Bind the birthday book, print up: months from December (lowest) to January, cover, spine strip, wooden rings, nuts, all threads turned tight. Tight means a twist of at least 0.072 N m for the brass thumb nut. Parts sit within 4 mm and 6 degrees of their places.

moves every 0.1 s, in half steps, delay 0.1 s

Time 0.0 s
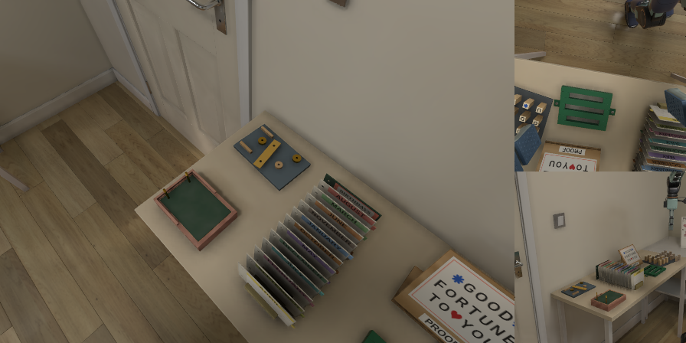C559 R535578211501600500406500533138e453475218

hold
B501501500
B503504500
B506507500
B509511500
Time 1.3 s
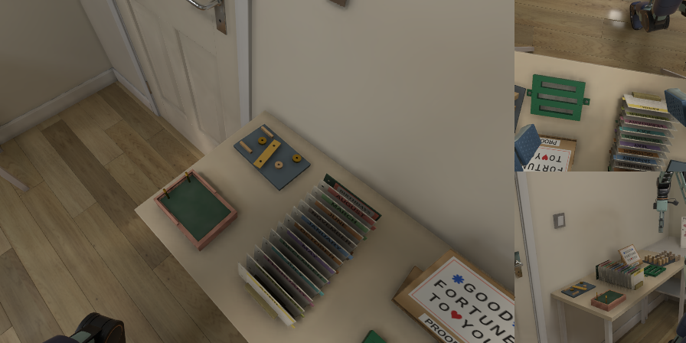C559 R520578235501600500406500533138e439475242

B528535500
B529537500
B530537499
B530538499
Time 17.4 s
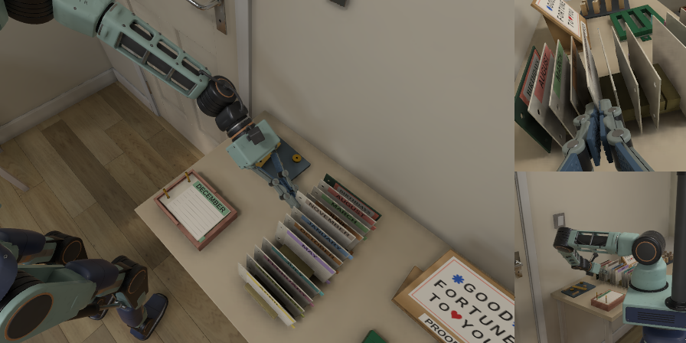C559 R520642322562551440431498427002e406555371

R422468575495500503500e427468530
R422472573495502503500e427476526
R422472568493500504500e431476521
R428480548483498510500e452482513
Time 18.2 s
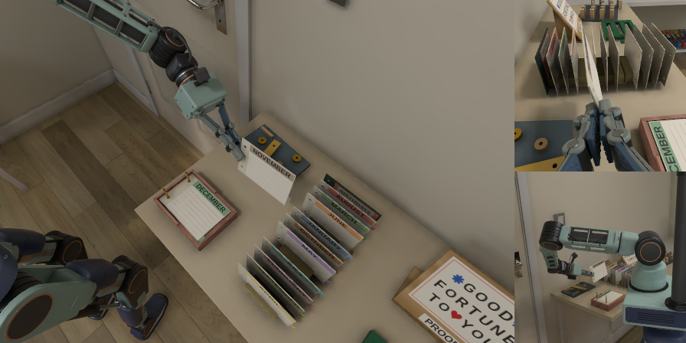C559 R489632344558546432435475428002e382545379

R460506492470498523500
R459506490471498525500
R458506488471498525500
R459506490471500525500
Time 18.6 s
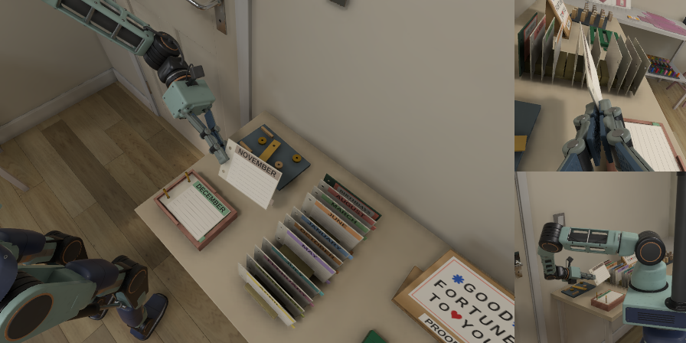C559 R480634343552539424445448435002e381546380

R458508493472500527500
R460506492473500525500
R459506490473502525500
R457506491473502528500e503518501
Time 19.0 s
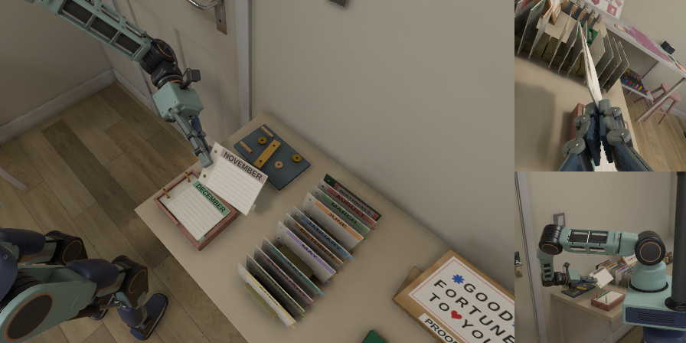C559 R471635341546531417458426448002e381549380

R459506490475502529500e501518502
R457506491475504529500
R460506492475504529500
R460508492475504529500
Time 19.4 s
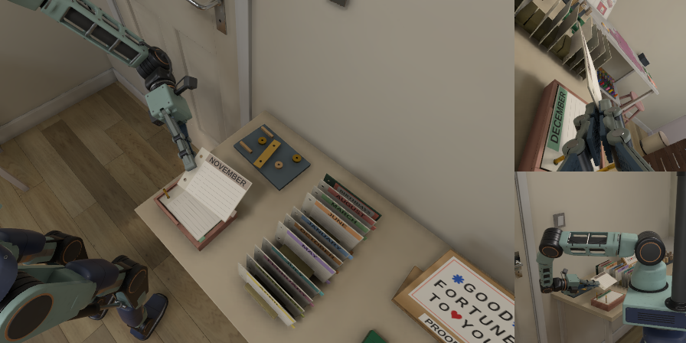C559 R461636339539524411475410465002e382552380

R459508490477506528500
R465514493480506529500
R476522496482506528500
R486530497483506522500
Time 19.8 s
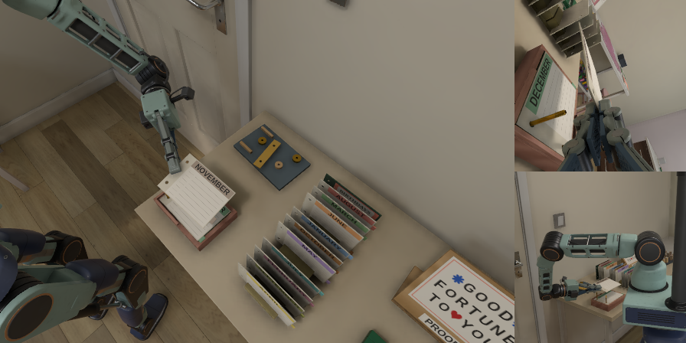C559 R453638337532516407495402482002e384556380

R496530498489504516500
R499518498494502509500
R500506500499500503500
hold
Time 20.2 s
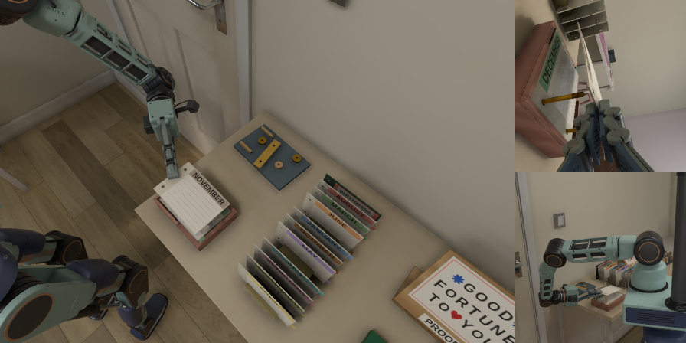C559 R451644336527510404507401491002e388564378

hold
R501502497
R500506496499502498500
hold
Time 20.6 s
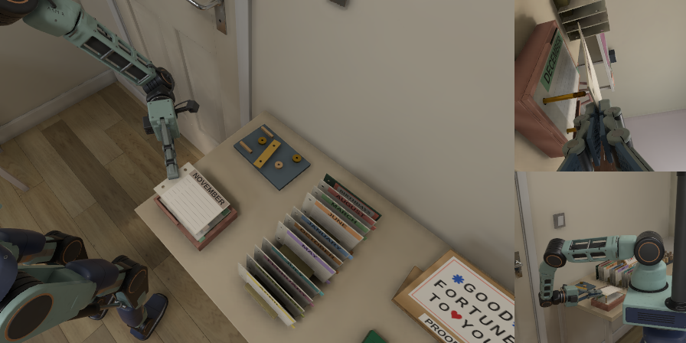C559 R451644336527511404507401491002e388564378

R500506500
R500512500
R500520500501500502500
R502528499508500509500
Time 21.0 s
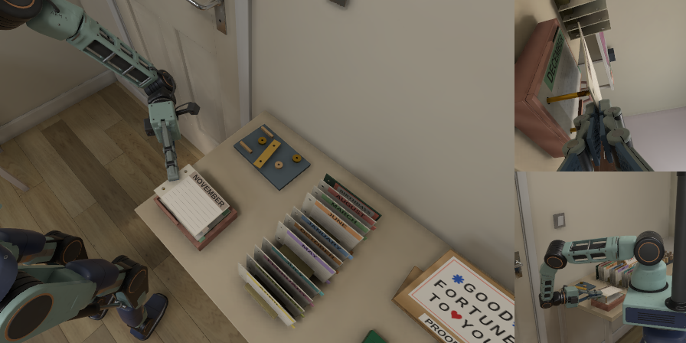C559 R451646336527510404507401491002e389566378

R502534499514500515510
R500524500512500512503
R498508504
R494498520
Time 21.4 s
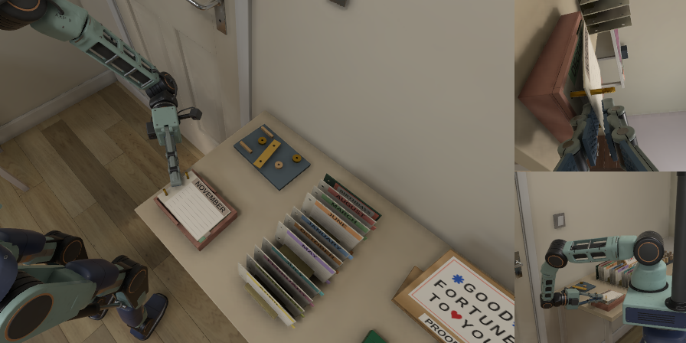C559 R451651336525518405514402485009e391565377

R489488539501500497500
R490460541505498490500
R494432529510498482500e463436516
R510430508514498477500
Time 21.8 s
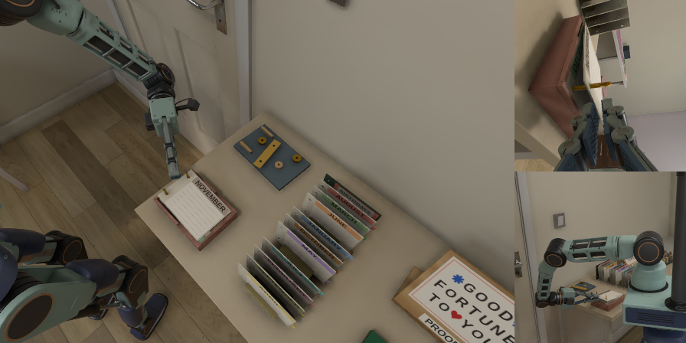C559 R449648342527520406511402483008e389562378

R527446491518498472500
R544468480519498470500
R553486475518498468500
R556498473519498470500
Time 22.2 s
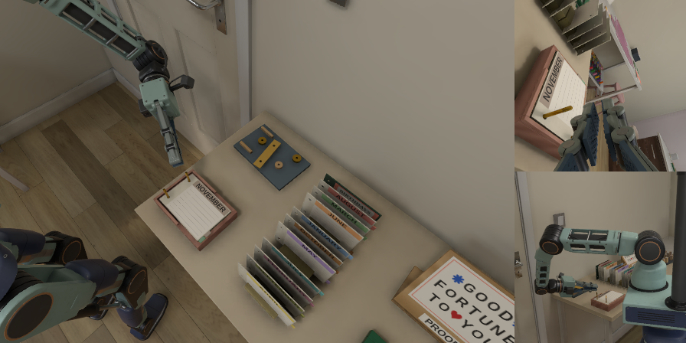C559 R455636342533526409492405470008e384548379

R560500471522498470500
R560500471522498470500
R558500472523500472500
R558500472525500471500e502498499
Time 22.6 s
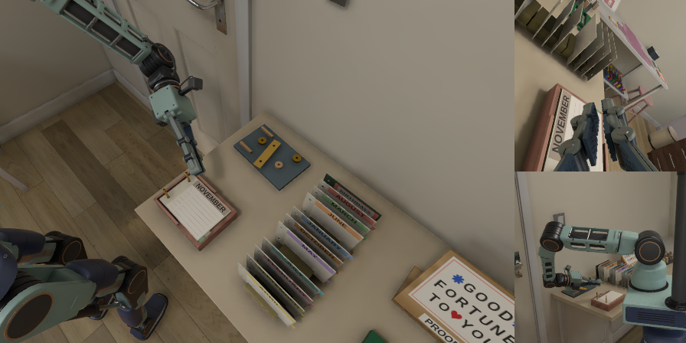C559 R468635335540532414471415455008e385546379

R560498471525500471500
R558500472526500473500
R558502472526502473500
R556506473526502473500
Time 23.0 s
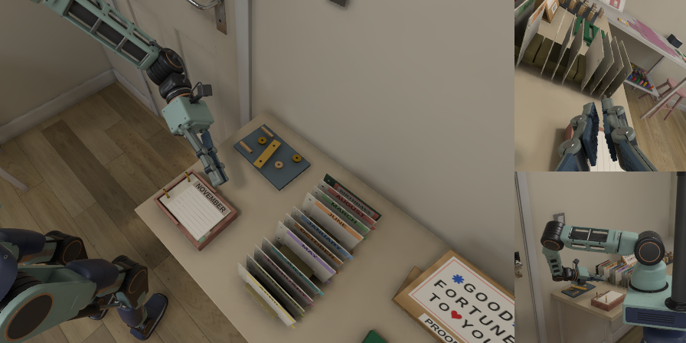C559 R481635329547538420454433441008e387546378

R554508474525502476500
R554512474525502476500
R554516474528502476500
R553520475529502475500
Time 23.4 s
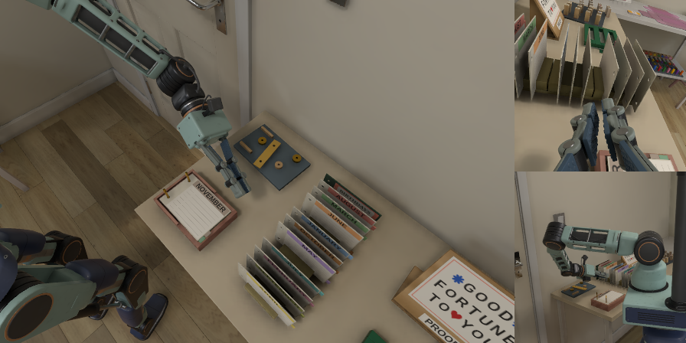C559 R493637323553543427442456432008e391548377

R552522473529504475500
R551526476529504478500
R548526478528504481500
R536520483521504485500
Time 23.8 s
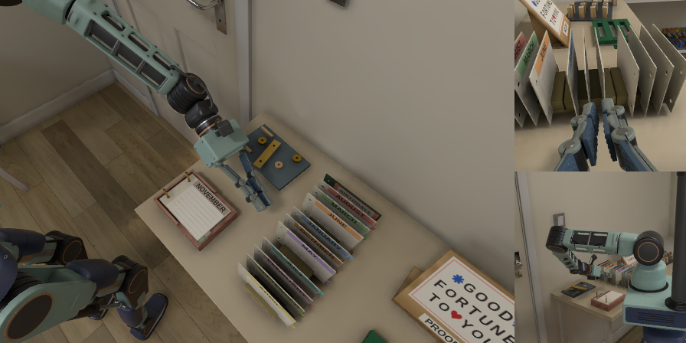C559 R505642317558548435434482427008e397553375

R525514487514502489500
R513508494508500493500
hold
R500500500
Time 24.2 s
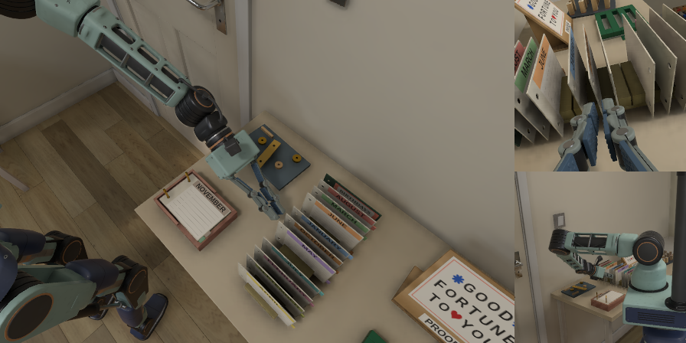C559 R511646315562550439431497428008e400557374

hold
R502502499
R511508491
R519516481501500502500
R524518478
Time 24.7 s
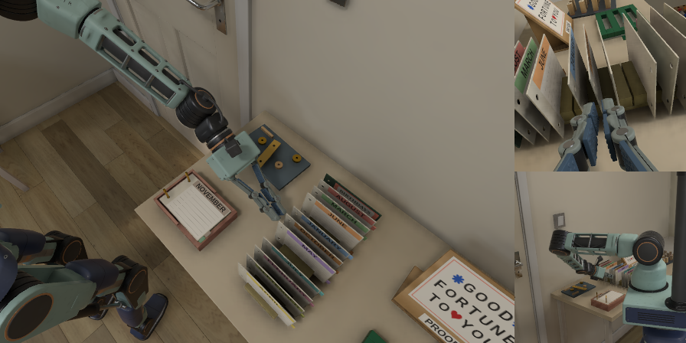C559 R512646314562550439431497428008e401558373

R522516482
R512510488
hold
hold
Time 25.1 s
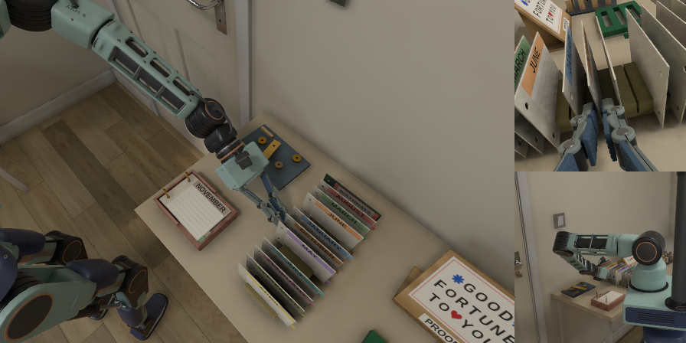C559 R516650310561551440431497428008e406560371

R500500500500500500492
hold
R500500500
hold
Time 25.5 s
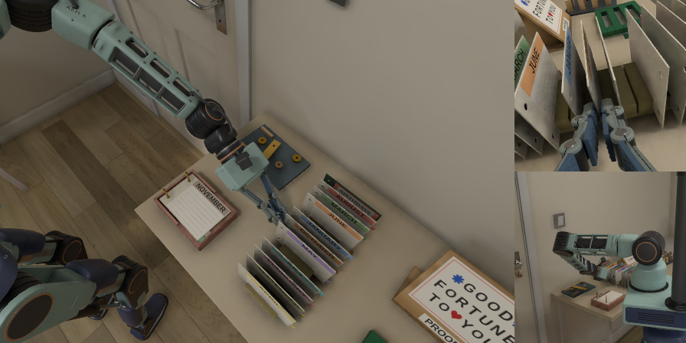C559 R516650310561551440431497428002e406560371

hold
hold
R500496500
R496476505e490484506
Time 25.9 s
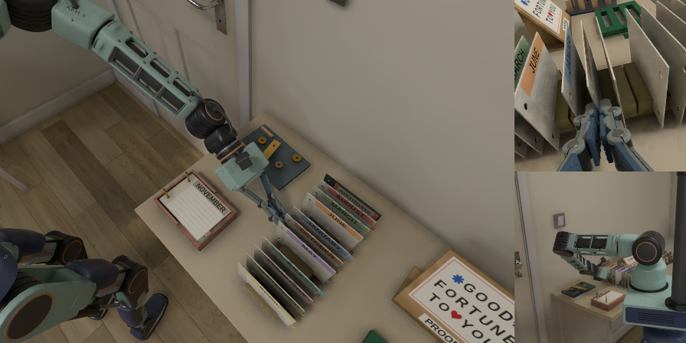C559 R516650310561551440431497428002e406560371

R487456513e479466512
R462452534498502501500e459454520
R441458557497500502500
R428464570495500503500
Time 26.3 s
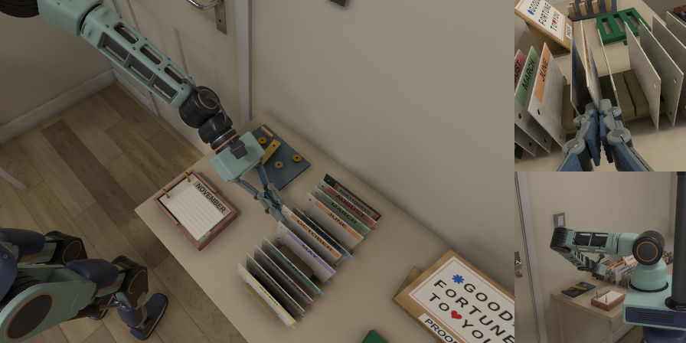C559 R512642313561551440431497428002e401554373

R422468573495500503500
R424472572495502503500
R425474569493500504500
R430482554485498509500
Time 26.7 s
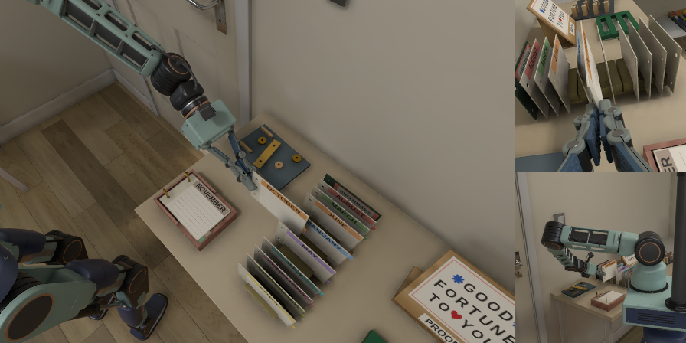C559 R496635329561550439432493427002e385545379

R440492532474498516500
R455500515470496520500e484508505
R464504506469496521500e495512503
R464506498470496523500e505512501
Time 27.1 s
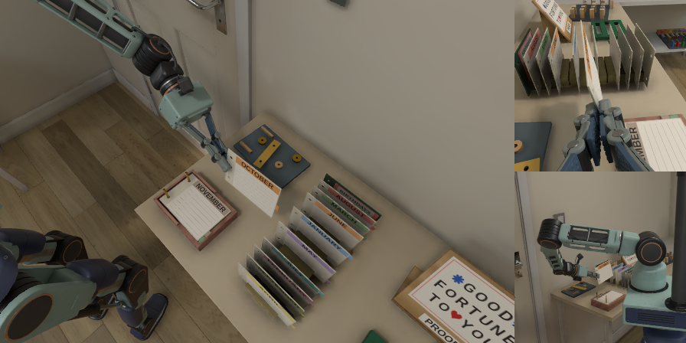C559 R482632337557546432435475428002e376542380

R467508496470498523500
R467506496471498525500
R467506499471498525500
R467506499472500524500
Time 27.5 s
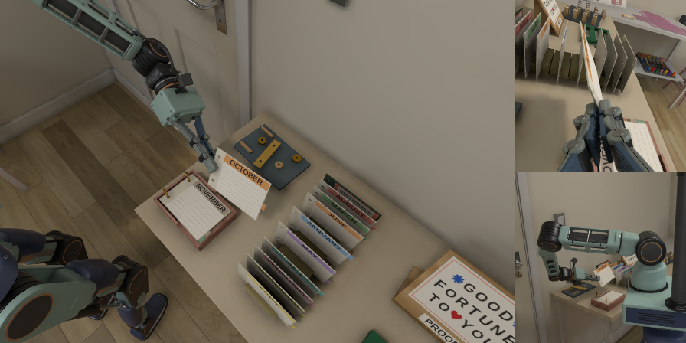C559 R475633337552539424444447436002e377544380

R467506499472500527500
R467506499474500527500
R464506498474500527500
R465506500474502527500
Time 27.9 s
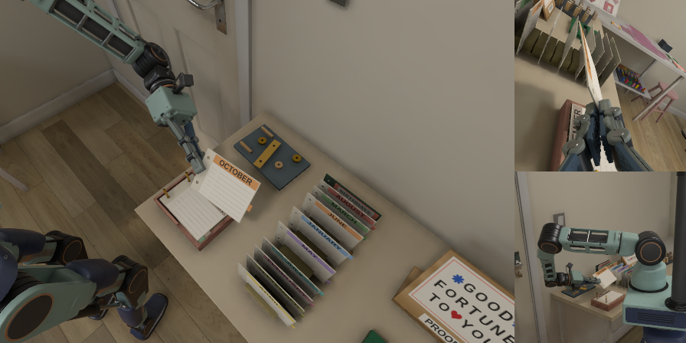C559 R467635337545532417457425449002e379547380

R466506497474502527500
R466506497474504527500e509522499
R467506499475504529500e509524499
R467508499475504529500
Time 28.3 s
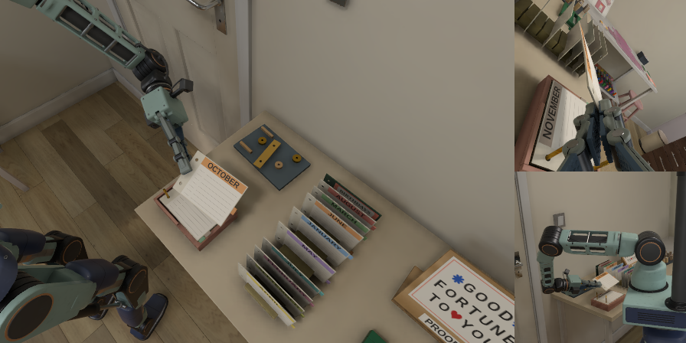C559 R459636336539523411474410465002e381550380

R469510500477504528500
R474514499480506529500
R480520498482506528500
R489528497483506522500
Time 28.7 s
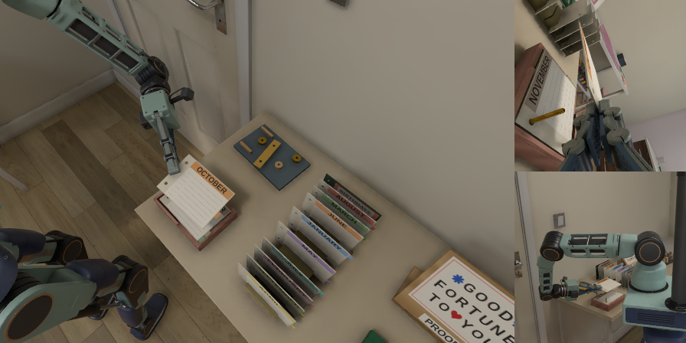C559 R453638336531515406495402482002e384556380

R496530500489504516500
R500518500495502508500
R500506500499500503500
hold
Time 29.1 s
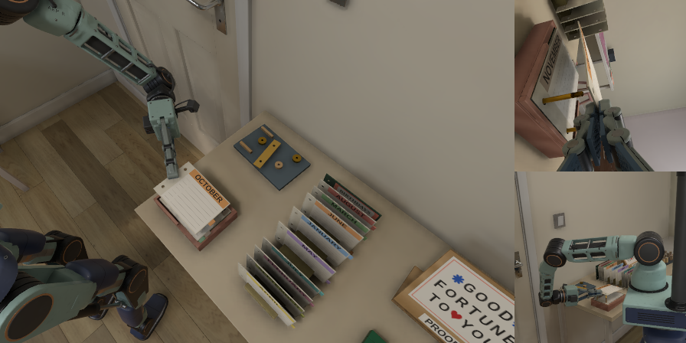C559 R451643336527510404507401491002e389564378

R500500500
hold
R502504499
R501510497499502498500
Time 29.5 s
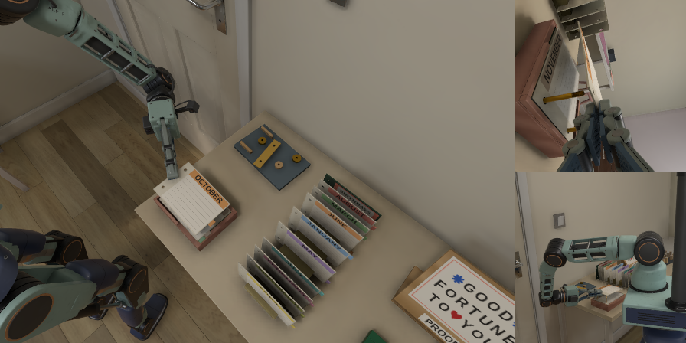C559 R451644336527511404507401491002e389564378

R501516497
R500522500501500502500
R500530500508500509500
R500534500514500515510
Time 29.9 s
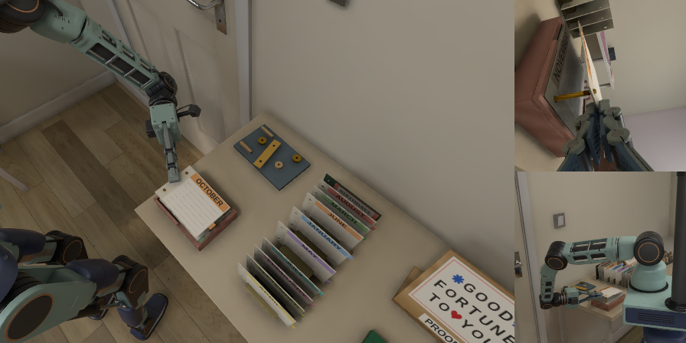C559 R451648336526511404508401491002e390567377

R502522499512500512503
R500508500
hold
R499500503
